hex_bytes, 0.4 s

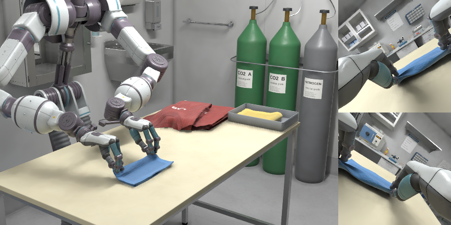R -190 718 1651, 41 86 -30, 69 -51 -51, 0, tips 22 44 154, 31 63 155, 6 63 154. L -73 717 1817, 41 86 -31, -69 52 51, 0, tips 22 -45 154, 29 -67 156, 6 -62 154. Base. Camera 764, 0 29 96, 100 0 0

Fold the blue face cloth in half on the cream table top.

7F87217FE7B37EE7F6FFF8008008008008008008008008007FE8D3805853800800FFF800800800800800800800800800800800800
